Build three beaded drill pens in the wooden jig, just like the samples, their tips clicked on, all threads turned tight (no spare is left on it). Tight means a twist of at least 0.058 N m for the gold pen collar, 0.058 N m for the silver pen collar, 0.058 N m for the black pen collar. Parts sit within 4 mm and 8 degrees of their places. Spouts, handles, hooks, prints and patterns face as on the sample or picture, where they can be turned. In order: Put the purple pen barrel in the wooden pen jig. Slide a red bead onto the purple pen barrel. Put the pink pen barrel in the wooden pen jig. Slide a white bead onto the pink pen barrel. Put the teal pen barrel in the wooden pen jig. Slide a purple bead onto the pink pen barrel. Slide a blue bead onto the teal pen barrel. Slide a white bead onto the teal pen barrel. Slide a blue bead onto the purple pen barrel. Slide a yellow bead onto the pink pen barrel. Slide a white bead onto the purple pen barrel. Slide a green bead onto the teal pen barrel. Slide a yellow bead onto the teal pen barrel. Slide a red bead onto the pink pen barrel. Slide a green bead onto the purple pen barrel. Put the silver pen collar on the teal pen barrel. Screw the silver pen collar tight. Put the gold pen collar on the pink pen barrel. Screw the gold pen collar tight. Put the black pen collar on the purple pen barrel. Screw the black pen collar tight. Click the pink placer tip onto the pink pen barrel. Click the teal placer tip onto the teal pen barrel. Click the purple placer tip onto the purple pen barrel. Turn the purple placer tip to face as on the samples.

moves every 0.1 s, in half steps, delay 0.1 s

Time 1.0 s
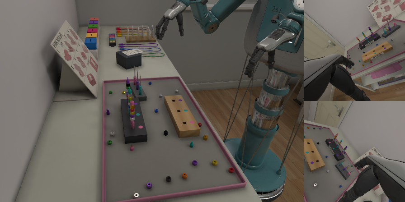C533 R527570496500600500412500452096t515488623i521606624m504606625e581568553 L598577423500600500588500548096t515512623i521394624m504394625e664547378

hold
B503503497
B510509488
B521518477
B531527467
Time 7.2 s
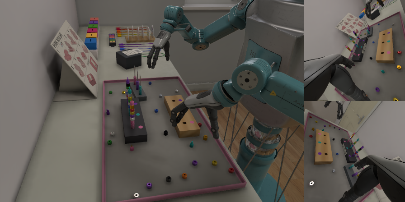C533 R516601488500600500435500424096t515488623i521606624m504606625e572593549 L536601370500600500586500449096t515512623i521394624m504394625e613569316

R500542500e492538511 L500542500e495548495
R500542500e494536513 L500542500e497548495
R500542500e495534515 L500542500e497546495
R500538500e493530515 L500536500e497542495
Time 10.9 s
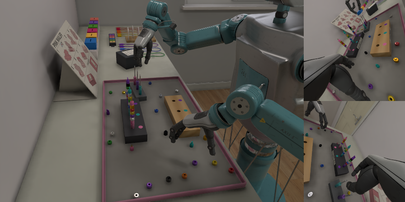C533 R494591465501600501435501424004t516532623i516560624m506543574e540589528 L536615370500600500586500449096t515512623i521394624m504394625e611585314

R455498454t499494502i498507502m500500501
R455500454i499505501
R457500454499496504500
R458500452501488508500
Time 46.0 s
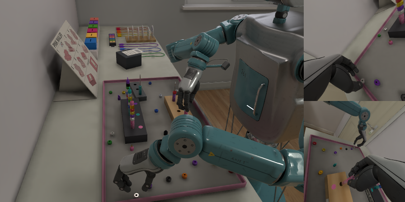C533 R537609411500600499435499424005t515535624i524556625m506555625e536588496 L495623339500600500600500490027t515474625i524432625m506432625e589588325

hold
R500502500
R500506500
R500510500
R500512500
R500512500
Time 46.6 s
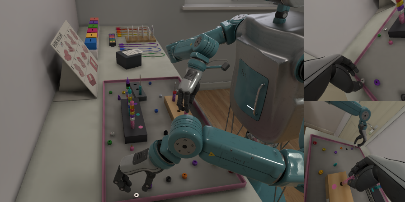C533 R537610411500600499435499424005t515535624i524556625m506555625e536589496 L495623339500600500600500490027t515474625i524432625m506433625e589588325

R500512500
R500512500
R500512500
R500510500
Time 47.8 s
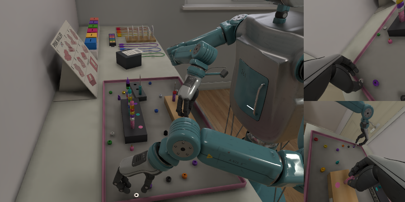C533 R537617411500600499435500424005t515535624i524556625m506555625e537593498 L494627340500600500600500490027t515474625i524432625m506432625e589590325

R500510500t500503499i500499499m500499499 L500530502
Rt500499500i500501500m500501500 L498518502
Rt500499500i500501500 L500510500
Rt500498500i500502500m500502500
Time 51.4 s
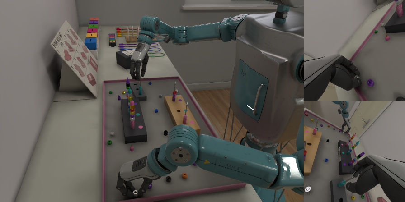C533 R493608466500600499449500414027t515526624i524568625m506568625e545583542 L495632342500600500600500490008t516465624i524443625m506440625e589592326

R502516498500500500500 L515468521500504500500t500494498m500505498
L524460539500510500500
R500502500 L536456561500516500500
L545458577500520500500
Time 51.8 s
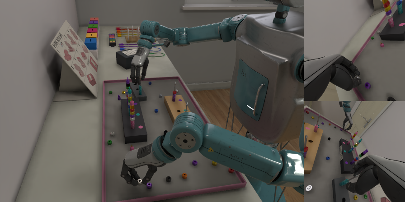C533 R494611466500600500449500414027t515526624i524568625m506568625e546585542 L498625348500600500599500485008t515465624i524443624m506440625e590590325

L552460584500522500500e510488490
L554462587500524498500t500491498e506488491
L554462587500524498500t500490497m500506498
L552462588502524498500i499504499
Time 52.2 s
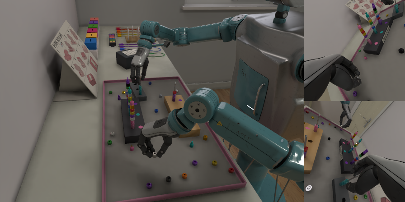C533 R493611466500600500449500414027t515526624i524568625m506568625e545586542 L510615367500600499595500468008t515465624i524443624m506440625e592588323

L552460588502524500500
L554460589500524500500
L554462589500524498500
L552462588500524498500
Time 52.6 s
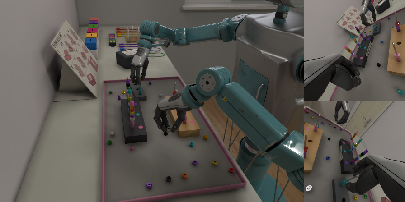C533 R493611466500600500449500414027t515526624i524568625m506568625e545586542 L520608384499600500589500454008t515465624i523443625m507440625e589588324

L552464586500524498500
L550466584502522500500
L546470575502520500500
L538478563500516500500
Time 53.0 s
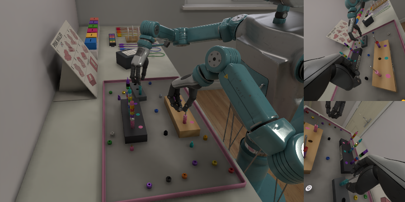C533 R493611466500600500449500414027t515526624i524568625m506568625e545586542 L531600402499600500580501440008t515465624i523443625m507440625e581587329

L525488543500510498500
L514494525t499494499i500502500m500505498
L508500512
Lt499494498i500502499
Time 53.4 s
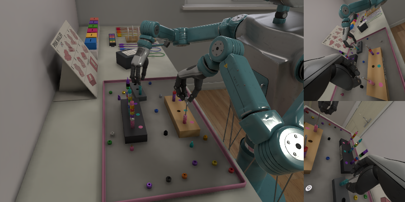C533 R493611466500600500449500414027t515526624i524568625m506568625e545586542 L536598410500600500576500435009t515465624i524443625m507440625e575586334

L500500502m499505498
hold
L500500500
hold
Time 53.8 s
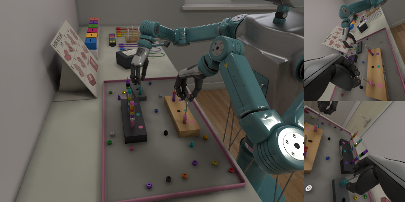C533 R493611466500600500449500414027t515526624i524568625m506568625e545586542 L536598410500600500576500435008t514465624i524444625m506440625e575586334

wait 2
L502502502
L503504505
L505506507
L505506507
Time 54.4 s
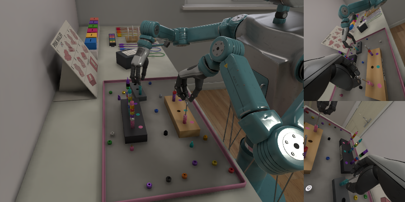C533 R493611466500600500449500414027t515526624i524568625m506568625e545586542 L537599411500600500576500435008t514465624i524444625m506440625e575586335

L503508505
L502510500
L500512500
L500512500
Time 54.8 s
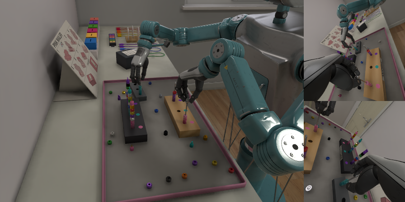C533 R493611466500600500449500414027t515526624i524568625m506568625e545586542 L537601411500600500576500435008t514465624i524444625m506440625e576588335

L500512500
L500510500t501494499
L500506500
hold
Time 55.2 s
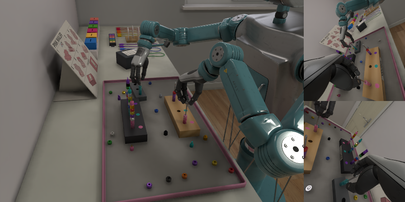C533 R493611466500600500449500414027t515526624i524568625m506568625e545586542 L537603411500600500576500435008t515465624i524444625m506441625e576589335

Lt501493498i499503500m500506498
hold
hold
R500508500 L500504500
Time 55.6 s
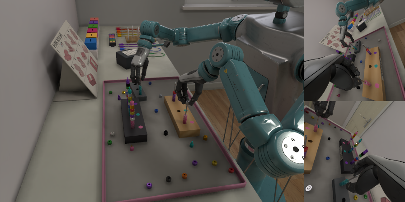C533 R493611466500600500449500414027t515526624i524568625m506568625e545586542 L537603411500600500576500435008t515466624i524444625m506441626e576589335

R500520500 L500510500
R502530502e507506507 L500522500
R502534502 L500534500
R500528500 L500540500
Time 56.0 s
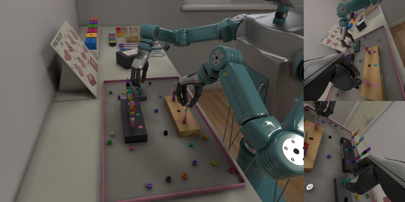C533 R494616466500600500449500414027t515526624i524568625m506568625e547587543 L537607411500600500576500435008t515466624i524444625m506441626e578591334

R500520498m500499500 L500540500
R500512498t500504500i500497500m500495500 L502534500
L500522500t499493498m500504498
Rt500504500i500497500m500495500 L500512500t500497499i500501499m500502499
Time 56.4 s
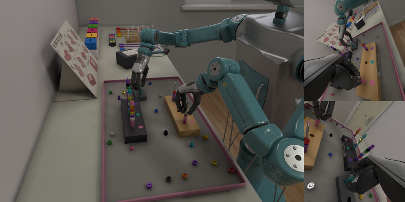C533 R494619466500600500449500414023t515528624i524567625m506565625e547588543 L537614411500600500576500435008t515466624i524444625m506441626e581594334

Rt500504500i500497500m500495500 Lt500501500i500499500m500499500
Ri500497500m500495500
Rt500503500i500497500m500495500 Lt500501500i500498500m500498500
Rt500504500i500497500 Lt500502500i500497500m500498500
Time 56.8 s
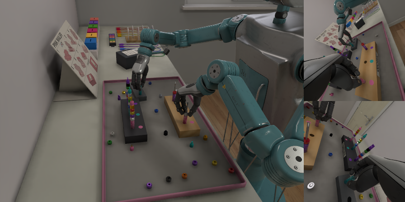C533 R494619466500600500449500414013t515533624i524562625m506558625e547588543 L537615411500600500576500435011t515467625i524443625m506439626e581595334

Ri500497500 Lt500504500i500496500m500496500
Rt500499500i500496500 Lt500507500i500491500m500493500
Ri500496500 Lt500505500i500492500
Ri500496500
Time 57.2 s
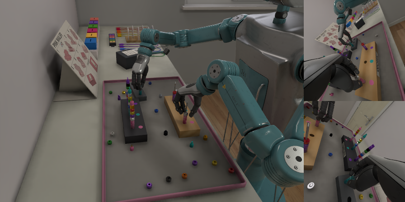C533 R494619466500600500449500414010t515533624i524559625m506557626e547588543 L537615411500600500576500435023t515472625i524436625m506434626e581595334

Rt500505499i500501500m500498499
Rt500508498i500501499m500497498
Rt500506499
Rm500496499
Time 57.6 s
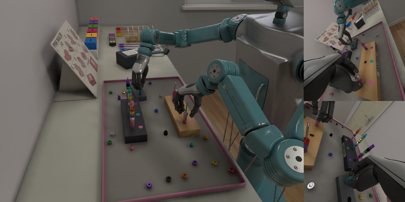C533 R494619466500600500449500414007t516535624i524558625m506556625e547588543 L537615411500600500576500435027t515474625i524432625m506432626e581595334

Rt500505499i500498500m500496499
Rt500506498m500495498 L500492500
R500498500 L500484500
R500492502t500507498 L500466500
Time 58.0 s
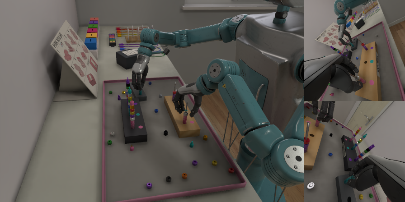C533 R494619466500600500449500414006t516536624i524558625m507556625e547588543 L537614411500600500576500435027t515474625i524432625m506432626e581595334

R500484500i499498499m499494497 L500446500
R500474500m499494498 L500428498500498500500
R500466500 L501416494500496500500
R500466500 L501424484
